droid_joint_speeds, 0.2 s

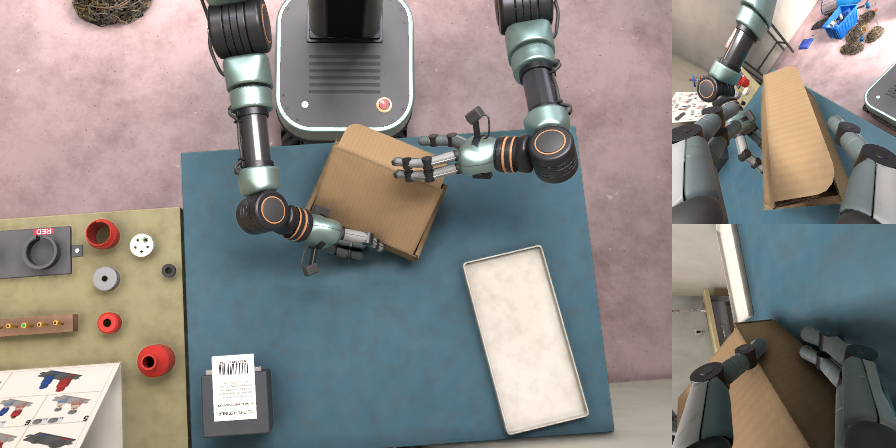R joints 40 -9 46 46 -72 90, 653 36 908, 18 78 -59, 1 -60 -80, 37, tips 0 -28 146, 12 26 146, -12 25 146. L joints 25 13 89 79 -108 -32, 503 114 1036, -13 -87 -47, -60 44 -67, 98, tips 0 58 145, 12 -57 146, -12 -56 147. Torso joints 771. Base. Camera 799 -20 2161, -15 0 -99, 0 100 0

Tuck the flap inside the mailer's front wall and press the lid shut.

[0.00, 0.00, -0.01, 0.00, 0.00, 0.00, 0.71, 0.000, 0.000, 0.000, 0.000, 0.000, 0.000, 0.000, 0.000, 0.000, -0.08, 0.11, 0.25, 0.19, 0.08, 0.19, 0.23, 0.000, 0.000, 0.000, 0.000, 0.000, 0.000, 0.000, 0.000, 0.000, 0.000, 0.000, 0.000, 0.00]
